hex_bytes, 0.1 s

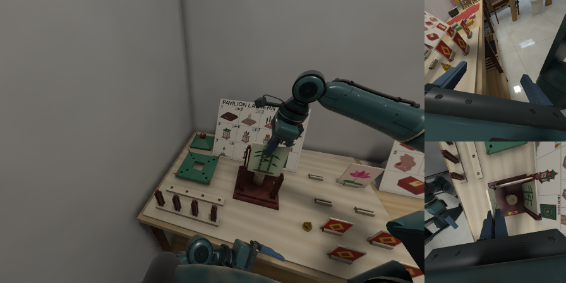R 175 320 362, -20 98 6, 28 0 96, 3. L 154 532 93, 90 39 -21, -41 55 -73, 110. Base. Camera 591, 0 62 79, 100 0 0

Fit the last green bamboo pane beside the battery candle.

7DE80189F800800800FFF800800800800800800000800800800
